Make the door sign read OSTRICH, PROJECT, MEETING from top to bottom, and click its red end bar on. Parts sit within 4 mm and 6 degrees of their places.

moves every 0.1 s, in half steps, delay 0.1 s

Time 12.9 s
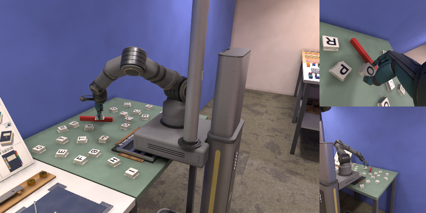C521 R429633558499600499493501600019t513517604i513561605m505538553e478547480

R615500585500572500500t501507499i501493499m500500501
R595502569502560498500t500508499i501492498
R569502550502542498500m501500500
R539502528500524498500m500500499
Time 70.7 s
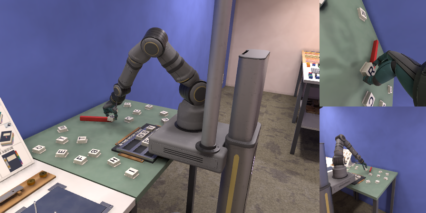C521 R443635557519594528415501552019t513517604i513560605m506537553e496531496

R587490505504608501500t500508499i501492499
R601494504504610499500t500507499i501493499
R618496504502610498500t500505499i501494499
R640500501501604496500t500504499i500495499m500500502
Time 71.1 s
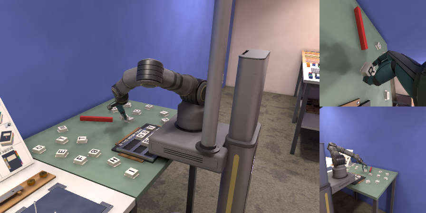C521 R462633558531595510470500595020t513517604i513561606m506537553e493558466

R655504496501600496500i500496499m500500503
R662508490499594496500t500506499i500495499
R653512486499586496500t500510499i501491499e491530498
R620516487499566496500t501514497i502486497m500500499
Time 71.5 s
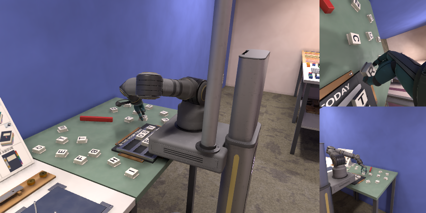C521 R485633557532595494519500598020t513516604i512561605m506537556e493564464

R584518489499546496500t501515497m500500498
R544514494t501511498i502488497
R518508498497510497500t500508499i501492498m500500498
R504504501t500506499i501494499m500500499
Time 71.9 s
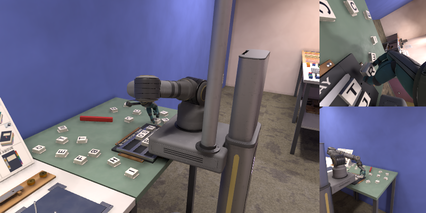C521 R499636555530594486544500590019t513517604i513560605m506537554e491567464

Rt500506499m500500501
Rt500507499i501493499
Rt500508499i500492499
Rm500500499
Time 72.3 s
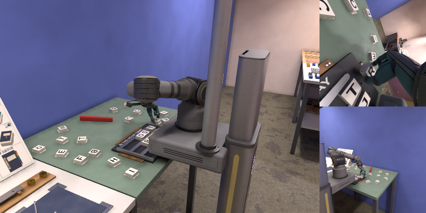C521 R499636555531594485545500590020t513517604i513561605m506537555e490567465

hold
Rt500506499i501494499
Rt500504499i501495499m500500501
Rt500503499i501496499m500500502
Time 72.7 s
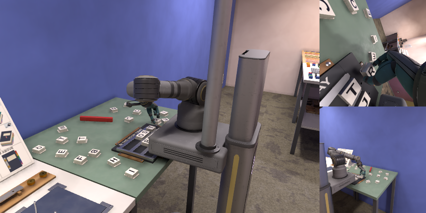C521 R499636555531594485544500590020t513516604i512561606m506537554e490567465

Rt500503500i501497500m500500503
Rt501505499i501496499m500499503
R500502502t501510498i501491498
R499512504t501513498i501488497m500500499
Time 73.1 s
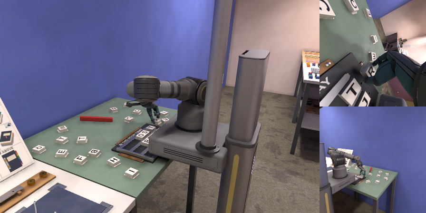C521 R499636555531594485544500590020t513516604i513561605m506536557e490567465

R497526505
R497532505t500505499i501495499m500500499
R498530500t500499500i500501500m500500501
R497518495t500498500i500501500
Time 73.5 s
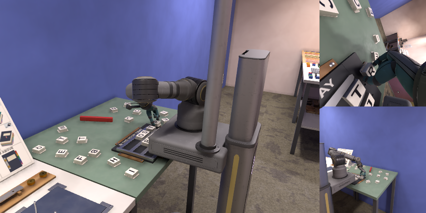C521 R498640556531594485544500590020t513516604i513561605m506537556e489568466

R493508489t500498500i500502500m500500501
R487500478t500498500i500502500
R483498469t500496500i500504500
R479498462t500495500i500506500m500500503
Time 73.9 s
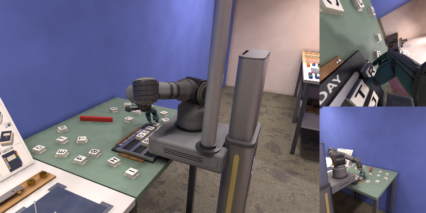C521 R497642552531594485544500590024t513513604i513564605m506537557e491569464

R478500458m500500504
R478500456m500500504e530506471
R478500456
R482498467m500500502
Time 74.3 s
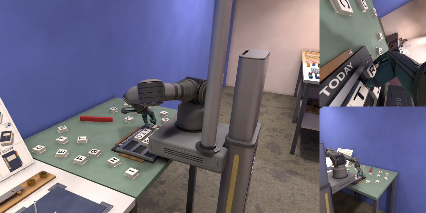C521 R493642546531594485544500590030t513510604i513569605m506537561e495569460

hold
hold
hold
R500500502
R500494502
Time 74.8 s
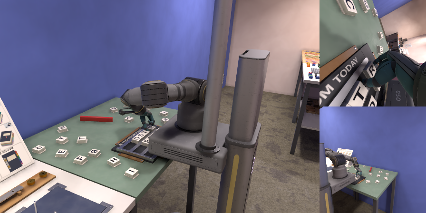C521 R492642542531594485544500590031t513510604i513569605m506537562e498569458

R500478502
R492462502500498502500
R471456500503492505500
R441464501504484509500
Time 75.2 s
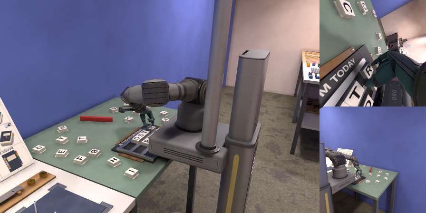C521 R491638542530594485544500590031t513510604i513569605m506537562e498568457

R400478500508472517500
R367490501507462523500e500506498
R348496499509456529500
R342498499507452531500
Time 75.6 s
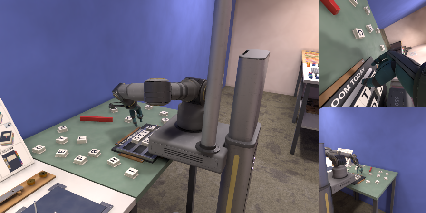C521 R474634542523597493529500596031t513510604i513569605m506537562e500567456

R342500499505452532500
R340500501503452532500
R340500501499452533500e466492532
R340500501497452533500e460488542
